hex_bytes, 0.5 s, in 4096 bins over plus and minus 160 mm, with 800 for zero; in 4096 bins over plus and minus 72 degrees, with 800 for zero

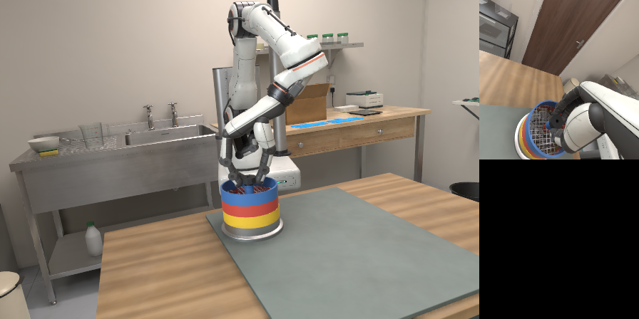R 3 243 761, -1 100 0, -98 -1 19, 23, tips 21 44 176, 34 92 178, 9 86 176, -14 61 81, -31 59 73. Base. Camera 379, -2 25 97, 100 8 0

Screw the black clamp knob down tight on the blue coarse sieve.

8138028088027FAAB5F048078157F17FF7E57F38017F37FE8027FD7F27F880F7F2800800800
